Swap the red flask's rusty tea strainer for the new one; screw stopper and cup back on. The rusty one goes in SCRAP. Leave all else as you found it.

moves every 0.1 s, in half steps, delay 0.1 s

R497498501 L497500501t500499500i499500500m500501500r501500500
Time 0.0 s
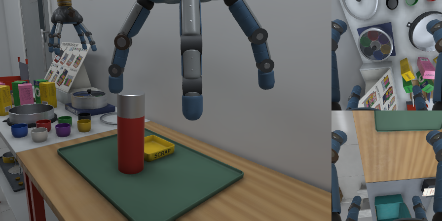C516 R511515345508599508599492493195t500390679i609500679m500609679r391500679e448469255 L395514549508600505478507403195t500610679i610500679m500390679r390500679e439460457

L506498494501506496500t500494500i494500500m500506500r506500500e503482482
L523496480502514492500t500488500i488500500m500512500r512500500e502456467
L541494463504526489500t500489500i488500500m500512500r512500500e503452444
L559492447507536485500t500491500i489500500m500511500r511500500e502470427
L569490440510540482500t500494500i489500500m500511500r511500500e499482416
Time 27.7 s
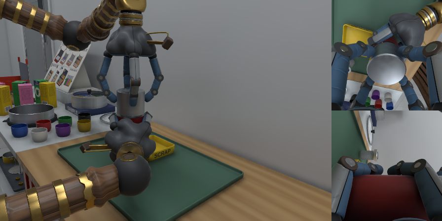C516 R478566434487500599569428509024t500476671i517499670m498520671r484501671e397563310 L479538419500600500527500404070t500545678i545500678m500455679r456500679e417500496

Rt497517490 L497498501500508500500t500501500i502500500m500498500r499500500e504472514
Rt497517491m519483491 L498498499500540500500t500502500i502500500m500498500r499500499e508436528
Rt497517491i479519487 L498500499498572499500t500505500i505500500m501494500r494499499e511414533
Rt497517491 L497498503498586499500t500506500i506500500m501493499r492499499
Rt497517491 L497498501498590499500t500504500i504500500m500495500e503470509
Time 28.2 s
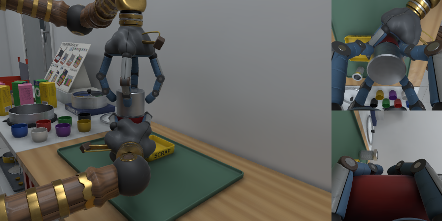C516 R478566434487500599569428509024t500477671i517499670m498520671r484501671e397563310 L479539419500600500490500401080t500550679i550500679m500450679r451500679e420486502

Rt497517491 L498498499498592499500m500498500r497500500
Rt497517490i480519488 L497498501500590500500e504482501
Rt497517490 L497498501500588500500
Rt497517490 L498498499498588499500e501486503
Rt497517491 L497498501498590499500
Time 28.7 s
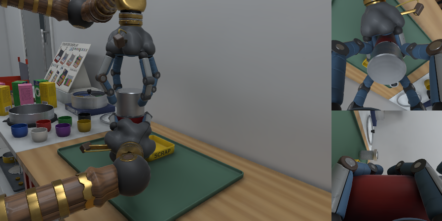C516 R478566434487500599569428509024t500477671i516499670m498520671r484501671e397564310 L479538419500600500418500443086t500552679i553500679m500447679r447500679e420479504

Rt497517491 L497498501500584500500e501486503
Rt497517491 L497500501500552500500
Rt497517491
Rt497517490
Rt497517490
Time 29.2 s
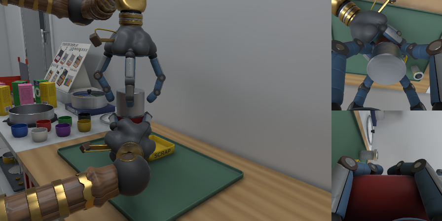C516 R478566434487500599569428509024t500477671i516499670m498520671r484501671e397564310 L479538419500600499401499489086t500552679i553500679m500447679r447500679e420477505

Rt497517490m519483490 Lt500498500i497500500m500503500r502500500
Rt497517491 L498498499t500492500i492500500m500509500r508500500
Rt497517491 L498498499500498500500t500488500i488500500m500512500r511500500
Rt497517491m519484492 Lt500490500i490500500m500511500r511500500
Rt497517491 L497498501500494500500t500495498i492500497m500509497r508500498
Rt497517491 L497498501500468500500t500485493i477500490m500523490r521501491
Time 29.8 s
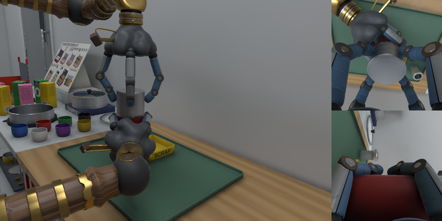C516 R478566434487500599569428509024t500477671i516499670m498520670r484501671e397563310 L479538419499600499401499488071t500545680i546500680m500454680r454499679e420477505

Rt497517491m519483491 L497500501500438500500t500475488i464500482m500536481r534501483e498510499
Rt497517491 L498498499500418500500t500474488i463500482m500537481r535500483
Rt497517490 L498496499500408500500t500474488i463500481m500537481r536500482e499514496
Rt497517490 L498496499500406500500m500537481
Rt497517490m519483490 L497494501500406500500e499514496
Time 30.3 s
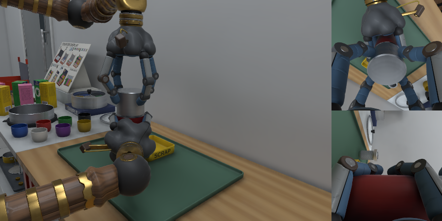C516 R478566434487500599569428509024t500477671i516499670m498520671r484501671e397563310 L480538419499600499430499428068t500544678i544500678m500456678r456500678e420480504

Rt497517491 L497492501500406500500
Rt497517491 L497490501500406500500e499514496
Rt497517491m519484492 L498490499500414500500e502510492
Rt497517491 L498490499500448500500
Rt497517491
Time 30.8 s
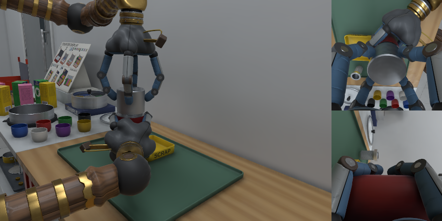C516 R478566434487500599569428509024t500477671i516499670m498520670r484501671e397563310 L480537419499600499507499400068t500544678i544499678m500456678r456500678e419484503

Rt497517491m519483491
Rt497517491i480519489
Rt497517491 L497494501
Rt497517490 L496476501501508498500
Rt497517490i479519487 L498452499501518498500
Rt497517490 L501424498500530500500i464501482
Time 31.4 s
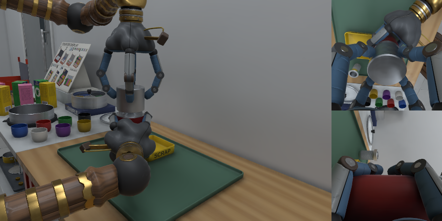C516 R478566434487500599569428509024t500477671i517499670m498520671r484501671e397564310 L480535419500600499507499400068t500544678i543499678m500456678r456500678e420483503

Rt497517491 L507408498502542501500e519430493
Rt497517491m519483490 L520418496502554501500e521394492
Rt497517491i480519488 L537442495500564500500e519392487
Rt497517491 L553480491500568500500e519434474
Rt497517491m519484492 L564518489500566500500e524486457
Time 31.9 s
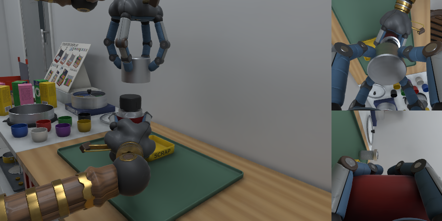C516 R478566433487500599569428509023t500477671i516499670m498519670r484501671e397563310 L485515418500600500463500407068t500544678i543500678m500456678r456500678e424462501

Rt497517491 L569550488500562500500e523522453
Rt497517490 L571564489501558498500e521526452
Rt497517490m519483491 L566574489501554498500
Rt497517490 L564574489501552498500
Rt497517491 L562578490501552498500
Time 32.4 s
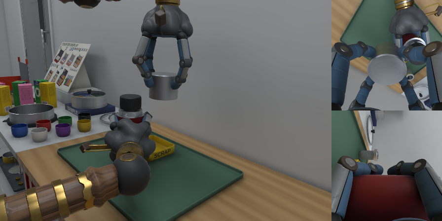C516 R478566434487500599569428509024t500477671i517499670m498520671r484501671e397564310 L504528415499600500418499443068t500544678i543500678m500456678r456500678e431464488

Rt497517491 L559580491501552496500
Rt497517491 L553586491501550496500
Rt497517491 L547590492499550497500
Rt497517491 L537594495499550497500
Rt497517490 L530596497501548496500
